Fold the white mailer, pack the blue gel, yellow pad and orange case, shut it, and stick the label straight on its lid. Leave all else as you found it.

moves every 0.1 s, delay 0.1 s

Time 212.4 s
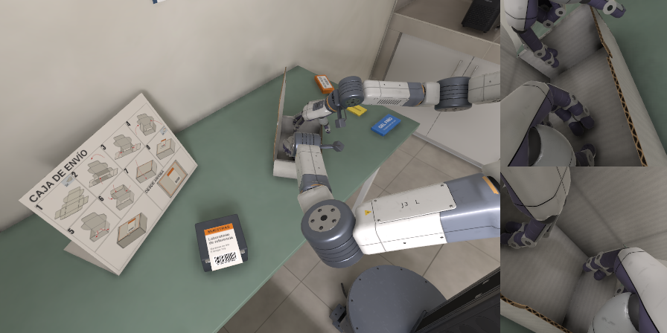C549 R556678450513596524403507523096t515488623i524606624m502607626r490540567l479539559e654633440 L541689421499600507503507400015t513462621i524432625m506432625r490460567l479461559e539623315

Rm504500500 Lt500517505i500499501m501498501
Lt501520505m501497501
Lt501523505
Lt502526505i499498501
Lt502528505m500498501
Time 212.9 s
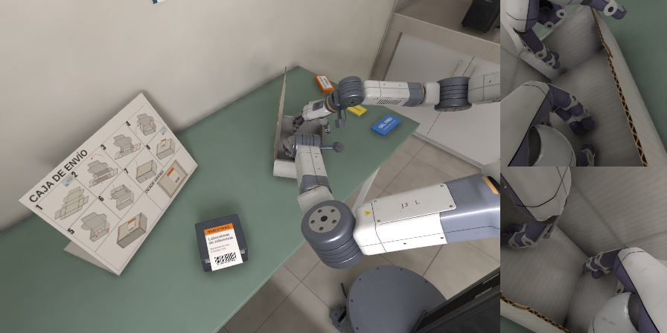C549 R555678450513596524403507523096t515488623i524606624m506606625r490540567l479539559e654633440 L541688421499600508503508400015t513462621i524432625m507431625r490460567l479461559e539623314

Lt503531505
Lt503533505i500496501
Lt504535505
Lt504537504
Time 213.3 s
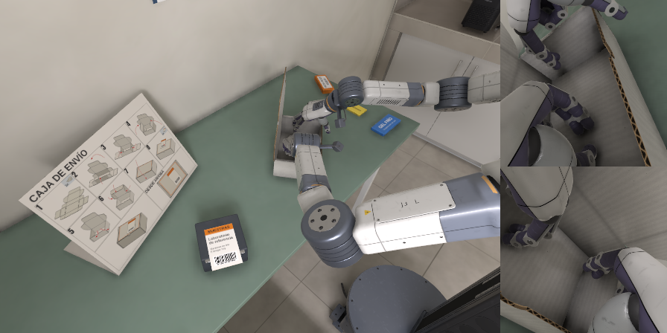C549 R555678450513596524403507523096t515488623i524606624m506606625r490540567l479539559e654633440 L541688422499600508503508400018t514464621i523431626m507430626r490460567l479461559e539623314

Lt504538503i501500500m499501500
Lt504538502i500502499
Lt504540501
Lt504541501
